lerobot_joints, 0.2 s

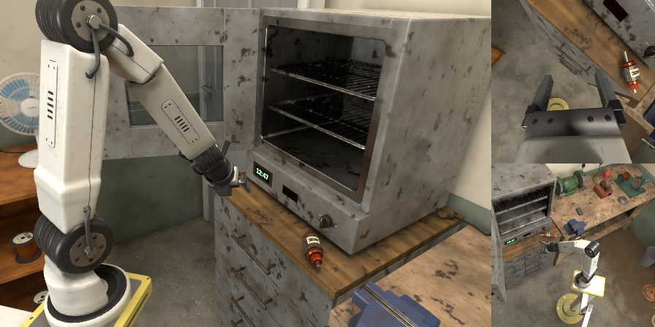R joints 29 7 139 115 11 35, 476 -166 165, 62 -15 -77, 0 -98 20, 67. Camera -247 -339 610, 88 17 -45, 21 -98 3
{"j1.pos": 28.9, "j2.pos": 6.6, "j3.pos": 138.9, "j4.pos": 114.9, "j5.pos": 10.5, "j6.pos": 35.1, "grip.pos": 98}

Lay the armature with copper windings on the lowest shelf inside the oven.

{"j1.pos": 37.7, "j2.pos": 12.2, "j3.pos": 136.4, "j4.pos": 115.3, "j5.pos": 15.6, "j6.pos": 29.0, "grip.pos": 98}
